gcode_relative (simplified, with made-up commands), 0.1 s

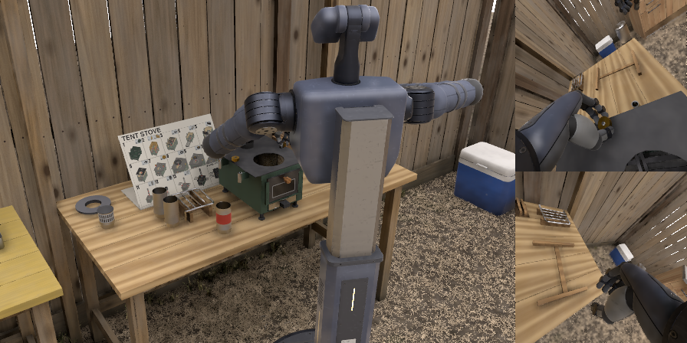R 565 -321 979, 1 0 -100, 87 -50 1, 28, tips 15 25 124, 21 68 125, 4 69 125, -13 69 122, -28 71 109. L 598 56 939, 0 0 -100, -62 78 0, 17, tips 23 -30 124, 25 -63 126, 4 -60 124, -10 -43 56, -22 -42 51. Base. Camera -1336 480 1836, 88 -15 -46, -16 -99 1

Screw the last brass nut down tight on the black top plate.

T1 G91 G1 X0.0 Y0.0 Z0.0 A0.0 B0.0 C0.0 S27.9
T2 G91 G1 X0.0 Y0.0 Z0.0 A0.0 B0.0 C-0.6 S1.5
T2 M100 (thumb) -1.2 0.1 -0.1
